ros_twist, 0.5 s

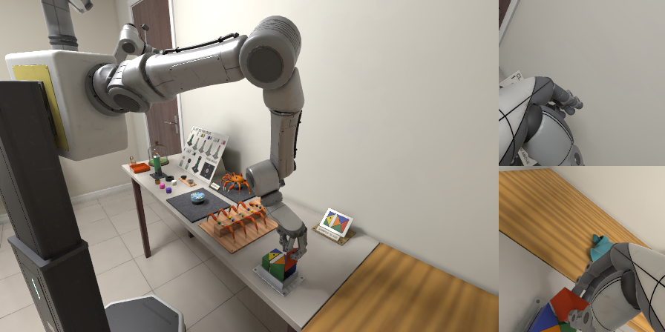R 220 -657 108, 0 -2 -100, -29 -96 1, 16, tips 16 34 134, 26 66 135, 7 66 135, -11 47 60. L 573 70 633, 46 -84 -29, -79 -53 31, 104, tips 9 10 133, 25 -112 135, 6 -113 135, -11 -113 131. Base. Camera -318 -827 570, 81 47 -35, 51 -86 2

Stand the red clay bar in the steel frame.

right_twist: {linear: {x: 0.001, y: 0.007, z: -0.053}, angular: {x: -0.01, y: 0.01, z: -0.01}}
right_gripper: {position: 0.001}
right_thumb: {thumb_x: 0.000, thumb_y: 0.000, thumb_z: 0.000}
right_index: {index_x: 0.000, index_y: 0.000, index_z: 0.000}
right_middle: {middle_x: 0.000, middle_y: 0.000, middle_z: 0.000}
right_ring: {ring_x: 0.000, ring_y: 0.000, ring_z: 0.000}
left_twist: {linear: {x: 0.000, y: 0.000, z: 0.000}, angular: {x: 0.00, y: 0.00, z: 0.00}}
left_gripper: {position: 0.104}
left_thumb: {thumb_x: 0.000, thumb_y: 0.000, thumb_z: 0.000}
left_index: {index_x: 0.000, index_y: 0.000, index_z: 0.000}
left_middle: {middle_x: 0.000, middle_y: 0.000, middle_z: 0.000}
left_ring: {ring_x: 0.000, ring_y: 0.000, ring_z: 0.000}
cmd_vel: {linear: {x: 0.000, y: 0.000}, angular: {z: 0.000}}
